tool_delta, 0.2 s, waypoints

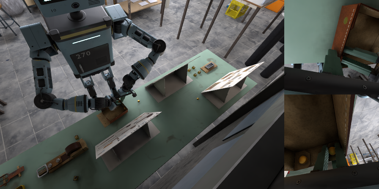R -161 963 554, 45 77 46, -63 -9 77, 17. L -133 960 577, -31 92 -22, -72 -38 -58, 0. Base. Camera 1795, 3 83 55, 100 -3 0

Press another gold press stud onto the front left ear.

R495500504500500500483 L500504501500500500500 B500500500
